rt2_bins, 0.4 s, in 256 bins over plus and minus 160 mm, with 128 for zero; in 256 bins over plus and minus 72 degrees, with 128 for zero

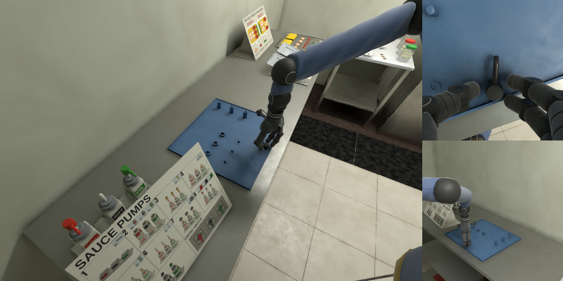R 577 -493 36, -1 -3 -100, -41 -91 3, 34, tips 0 -29 177, 15 28 178, -15 28 178. Base. Camera 479 161 729, 35 -58 -74, -85 -52 1

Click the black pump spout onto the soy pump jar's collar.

0 127 128 127 128 128 128 206 128 132 128 128 125 128 128 125 129 128 128 128
